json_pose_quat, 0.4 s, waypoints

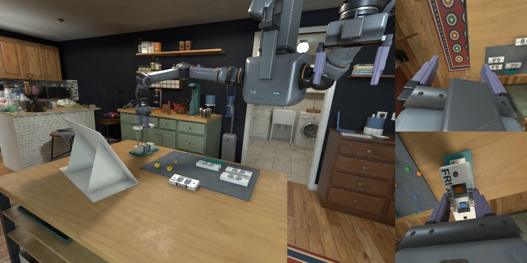R 484 -611 191, 0 0 -100, 17 -98 0, 50. L 542 374 470, 0 0 -100, 0 -100 0, 94. Base. Camera 1086 425 432, -72 -66 -23, -68 73 5
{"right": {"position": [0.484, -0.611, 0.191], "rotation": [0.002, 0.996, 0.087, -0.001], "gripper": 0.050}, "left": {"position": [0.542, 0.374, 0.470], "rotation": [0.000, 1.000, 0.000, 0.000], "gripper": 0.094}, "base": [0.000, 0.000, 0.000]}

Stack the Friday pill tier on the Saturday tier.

{"right": {"position": [0.484, -0.611, 0.180], "rotation": [0.004, 0.996, 0.087, 0.000], "gripper": 0.040}}
